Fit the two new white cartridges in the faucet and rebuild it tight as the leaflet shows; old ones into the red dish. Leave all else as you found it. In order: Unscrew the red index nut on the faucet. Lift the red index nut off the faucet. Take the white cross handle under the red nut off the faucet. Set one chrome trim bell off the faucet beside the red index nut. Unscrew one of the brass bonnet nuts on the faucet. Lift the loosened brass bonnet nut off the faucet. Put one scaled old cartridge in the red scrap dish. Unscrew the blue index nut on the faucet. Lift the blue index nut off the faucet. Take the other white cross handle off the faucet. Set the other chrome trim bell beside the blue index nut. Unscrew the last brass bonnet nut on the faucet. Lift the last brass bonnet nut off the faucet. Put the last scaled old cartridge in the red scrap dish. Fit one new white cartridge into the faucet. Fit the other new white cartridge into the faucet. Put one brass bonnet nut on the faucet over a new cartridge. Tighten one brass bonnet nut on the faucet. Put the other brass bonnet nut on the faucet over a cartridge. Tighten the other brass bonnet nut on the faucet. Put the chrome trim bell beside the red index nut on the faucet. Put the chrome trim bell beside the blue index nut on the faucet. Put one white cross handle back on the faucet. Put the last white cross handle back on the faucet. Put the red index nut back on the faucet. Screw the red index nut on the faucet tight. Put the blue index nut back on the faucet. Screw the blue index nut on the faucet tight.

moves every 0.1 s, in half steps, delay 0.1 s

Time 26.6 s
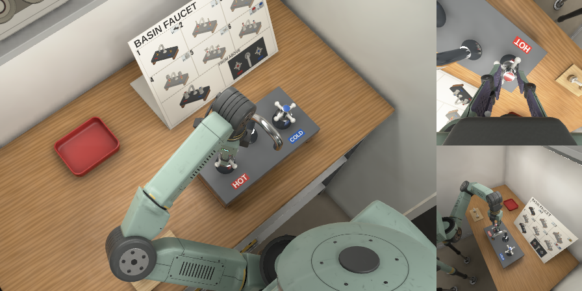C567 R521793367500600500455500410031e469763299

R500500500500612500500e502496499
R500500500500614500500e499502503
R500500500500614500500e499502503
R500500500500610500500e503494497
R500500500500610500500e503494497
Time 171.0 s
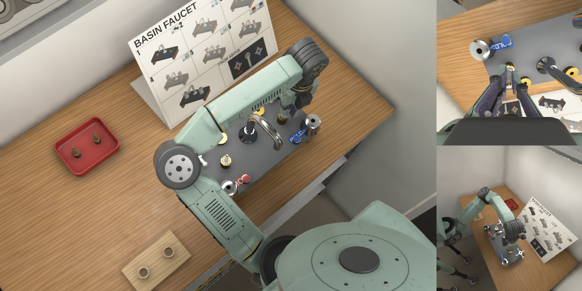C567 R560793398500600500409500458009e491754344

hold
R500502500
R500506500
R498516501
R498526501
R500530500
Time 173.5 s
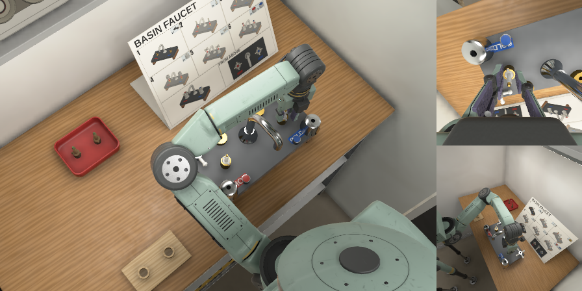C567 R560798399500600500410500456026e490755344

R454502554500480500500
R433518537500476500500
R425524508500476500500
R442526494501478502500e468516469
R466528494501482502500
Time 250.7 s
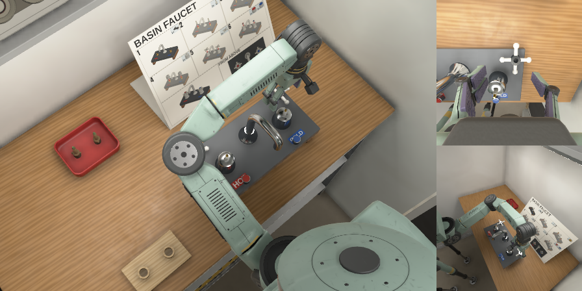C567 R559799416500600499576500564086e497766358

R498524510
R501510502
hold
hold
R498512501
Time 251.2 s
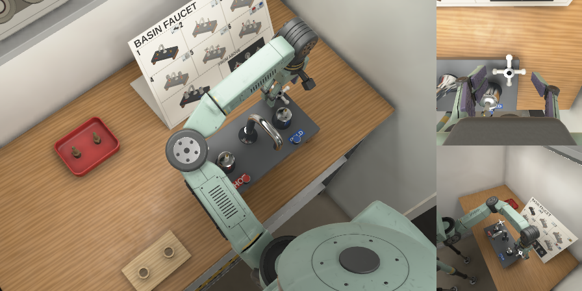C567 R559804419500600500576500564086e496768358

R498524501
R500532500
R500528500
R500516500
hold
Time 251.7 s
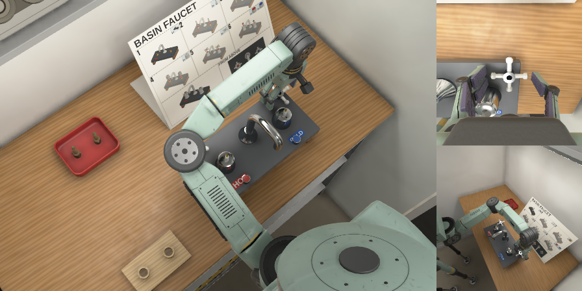C567 R558810419500600500576500564086e495770358

hold
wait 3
R500500500500500500476
hold
hold
hold
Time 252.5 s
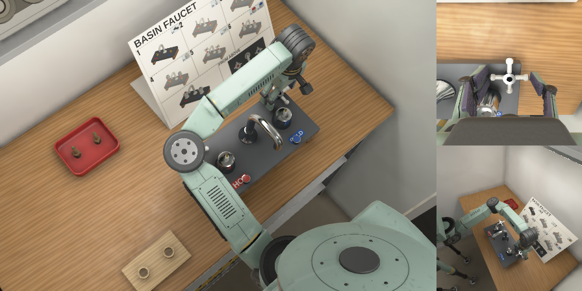C567 R558810419500600500576500564074e495770358

hold
hold
hold
hold
R500488500
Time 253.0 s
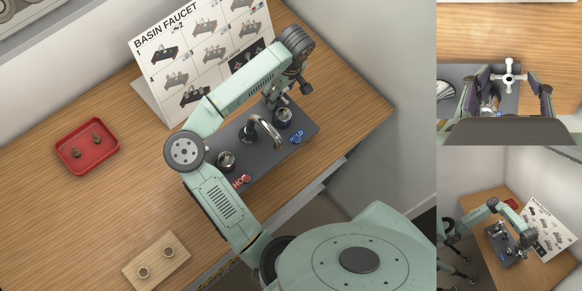C567 R558810419500600500576500564072e495770358

R501466497
R500438487
R504416470
R504418446
R508436422
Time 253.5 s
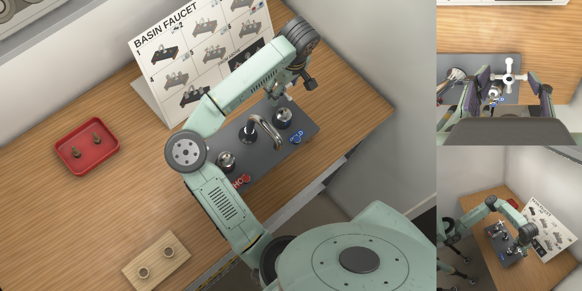C567 R559794413500600501577500564072e496763355

R507466420e477474460
R505494440
R502508466
hold
hold
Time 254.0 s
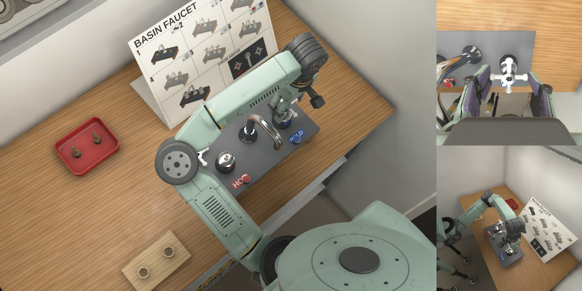C567 R560791400500600500577500564072e491760349

R500500500
hold
R500502500500498500500
R500504500
R500510500500498500500
R500516500
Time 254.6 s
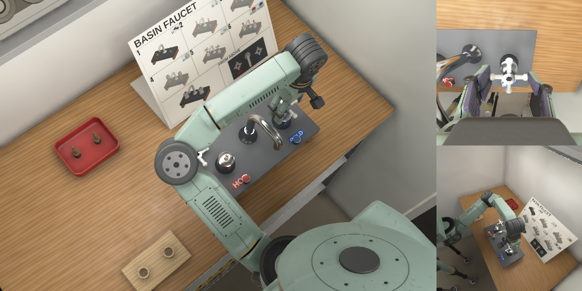C567 R560792400500600500576500565072e491760349

R500522500
R500524500
R500524500
R500522500
R500518500
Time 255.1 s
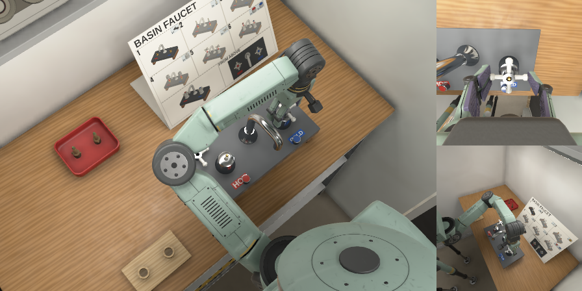C567 R560798400500600500576500565072e490763349

hold
hold
R500502500500500500514
hold
hold
hold
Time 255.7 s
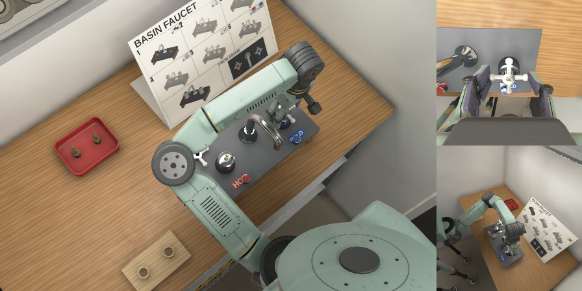C567 R560799400500600500576500565080e489764349

R500500500
hold
R500496500
R498478501
R492458506
R468452521
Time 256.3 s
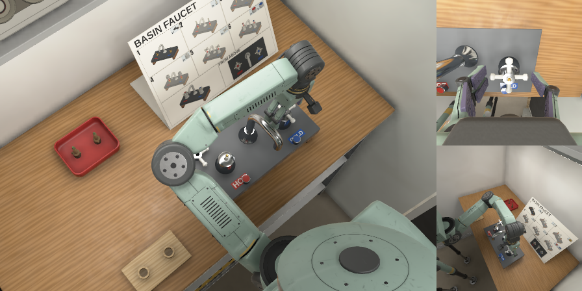C567 R559796400500600500576500565086e490762349

R441458538
R416476543
R407496532
R403508500e459512455
R403510470e451494423
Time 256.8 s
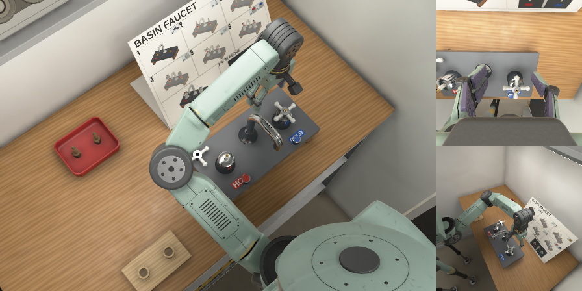C567 R542790408501600500576500565086e485763343

R412510444501502502500e449492409
R420510431e452506410
R427510423e455514408
R430510420e465498395
R434512418e470498393
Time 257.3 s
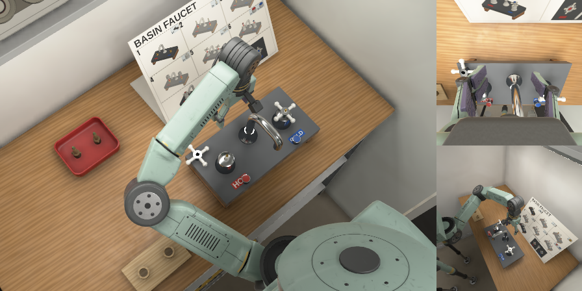C567 R520793392500600501576500565086e473763319

R436518417e474510395
R438530423e484508393
R442538432e490510401
R463540453e492518435
R480540476497502499500e491524467
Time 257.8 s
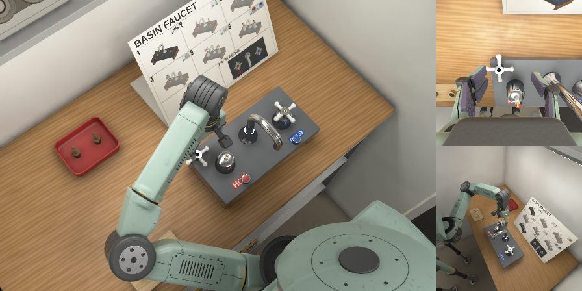C567 R504799373500600501576500565086e468767294

R492526493
hold
R502500499
hold
R500504500
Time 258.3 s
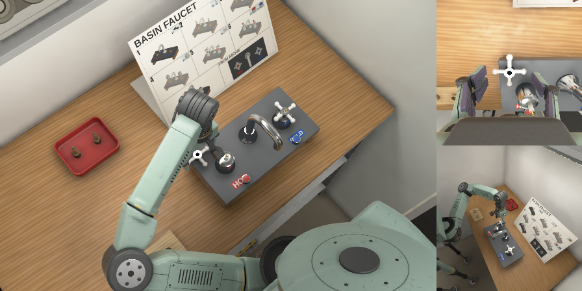C567 R503804372500600500577500564086e467768293

R500512500
R500524500
R501528502
R501526502
R500516500
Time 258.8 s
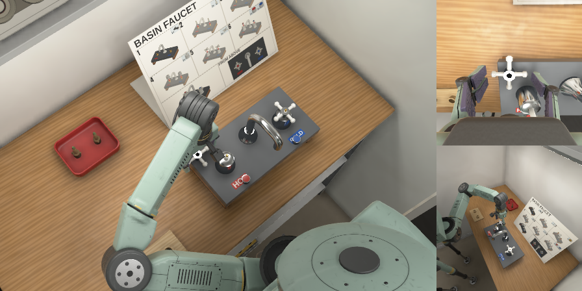C567 R503808372500600500577500564086e467771293

hold
hold
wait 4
R500500500500500500476
hold
hold
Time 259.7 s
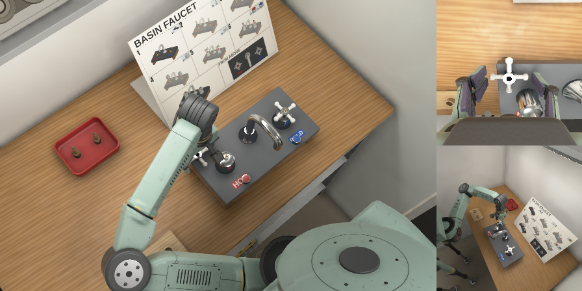C567 R503810372500600500577500564084e466771292

hold
hold
hold
hold
hold
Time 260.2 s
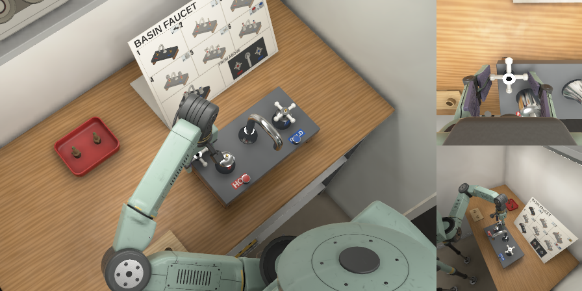C567 R503810372500600500577500564072e466771292

R500488500
R502464499
R512438497
R530418493
R555418486
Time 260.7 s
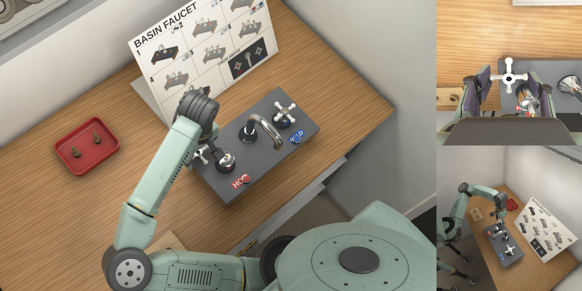C567 R504801371500600500577500564072e468766293

R579434479
R579466479e518458510
R557496485
R533508491
hold
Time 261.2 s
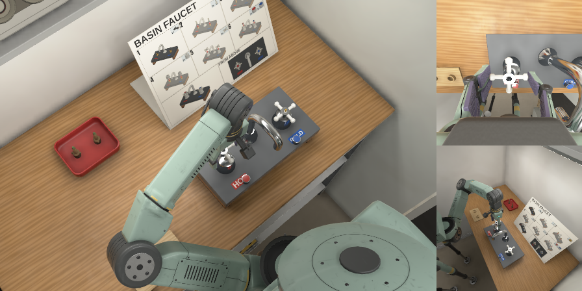C567 R520791367499600500577501564072e472757296

R504502498
R500502500500498500500
hold
R500500500
R500500500
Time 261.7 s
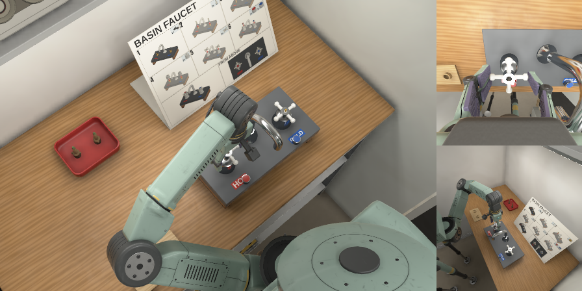C567 R521791367500600500576500565072e472757296

R498504501
R499510503500502500500
R501516502
R500522500
R500524500
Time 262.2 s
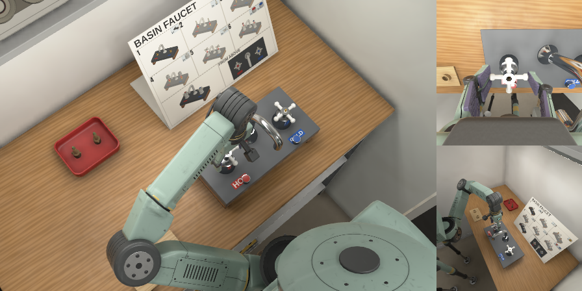C567 R521795367500600500577500564072e471759296

R500524500
R500522500
R500516500
R500508500
hold
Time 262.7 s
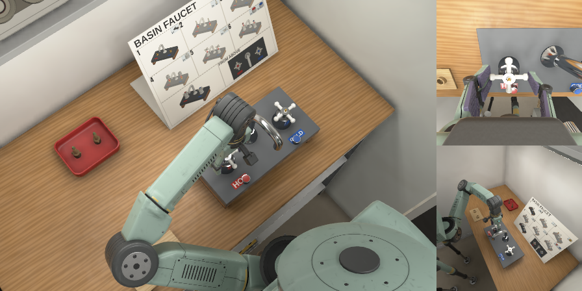C567 R521799367500600500577500564072e470761296

hold
R500502500500500500510
hold
hold
hold
R500500500
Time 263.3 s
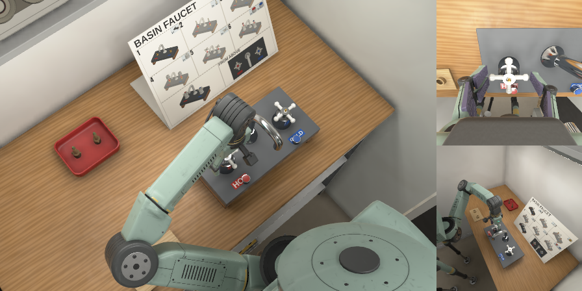C567 R521799367500600500577500564082e470761296

hold
R502492499
R505476496
R521470484
R545478464
R558498454e510480484
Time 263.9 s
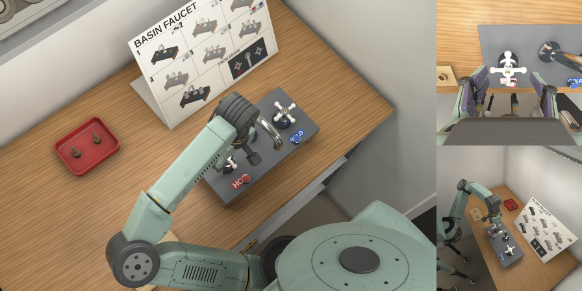C567 R525795363500600500577500564082e471758295

R556524454
R542540467
R521542484
R508532494
hold
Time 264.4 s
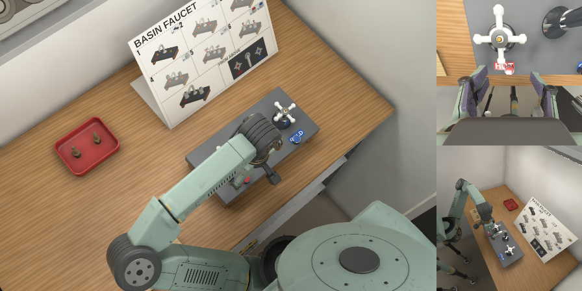C567 R534802356500600500577500564082e471758294

hold
hold
R498512501500500500460
R498526501500500500460
R498532501500500500460
R500526500500500500460
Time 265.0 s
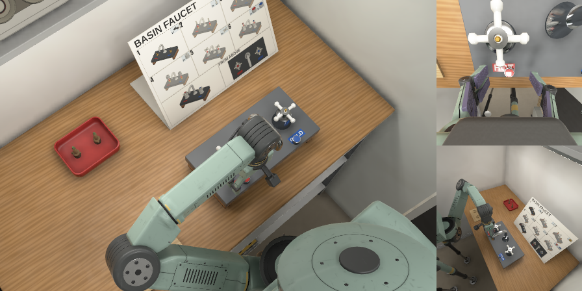C567 R534806356500600500577500564074e471760294

R500514500500500500462
R502506499
hold
hold
hold
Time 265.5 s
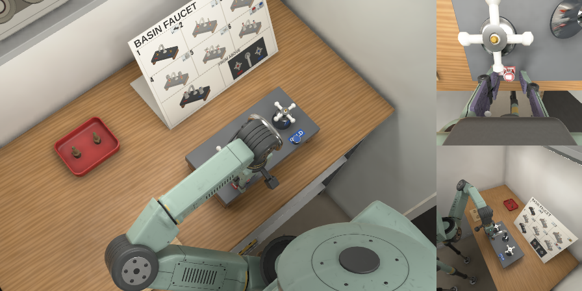C567 R534809356500600500577500564032e470761294

hold
hold
hold
hold
R500500500500500500479
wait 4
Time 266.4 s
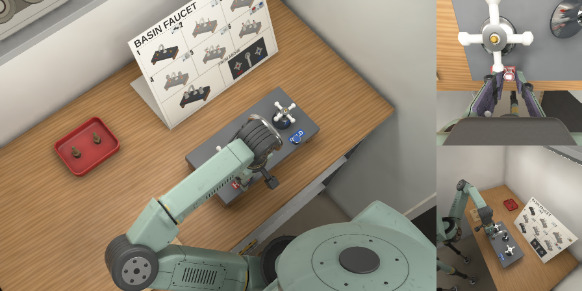C567 R534809356500600500577500564022e470761294

hold
hold
hold
R498488501
R498468501e506484495
